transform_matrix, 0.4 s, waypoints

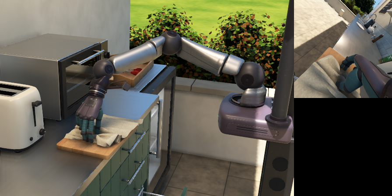R 555 384 944, 2 -1 -100, 3 100 -1, 43, tips 15 17 124, 25 75 124, 6 74 125, -10 40 65, -21 39 59. Camera 30 1467 1535, 27 -90 -35, -95 -30 3
matrix: -0.999 0.030 0.016 0.555 0.030 1.000 -0.007 0.384 -0.016 -0.007 -1.000 0.944; gripper: 0.043; thumb: 0.015 0.017 0.124; index: 0.025 0.075 0.124; middle: 0.006 0.074 0.125; ring: -0.010 0.040 0.065; little: -0.021 0.039 0.059

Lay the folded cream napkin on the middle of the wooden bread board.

matrix: -0.999 0.030 0.019 0.555 0.030 0.999 0.027 0.377 -0.018 0.027 -0.999 0.982; gripper: 0.042; thumb: 0.015 0.018 0.124; index: 0.024 0.076 0.125; middle: 0.006 0.075 0.125; ring: -0.010 0.040 0.066; little: -0.021 0.040 0.060
